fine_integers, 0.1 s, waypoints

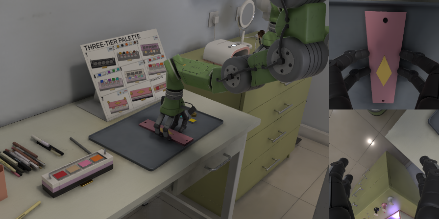R 436 -260 203, 0 0 -100, 60 80 0, 126, tips 18 -74 147, 18 74 147, -18 74 147, -18 -74 147. L 489 176 10, 0 0 -100, -25 97 0, 50, tips 18 33 137, 18 -33 136, -18 -33 136, -18 33 137. Base. Camera -418 964 695, 69 -57 -44, -61 -79 6
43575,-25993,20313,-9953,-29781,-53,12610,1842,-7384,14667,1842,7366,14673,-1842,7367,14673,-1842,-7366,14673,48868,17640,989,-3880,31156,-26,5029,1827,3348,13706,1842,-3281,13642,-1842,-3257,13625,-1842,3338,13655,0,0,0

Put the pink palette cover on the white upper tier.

43630,-25960,20304,-9952,-29780,-44,12610,1842,-7381,14668,1842,7362,14674,-1842,7362,14674,-1842,-7362,14674,48768,18001,6212,-4097,31157,65,3076,1827,2701,13373,1842,-2208,13237,-1842,-2217,13231,-1842,2203,13233,89,-49,-3
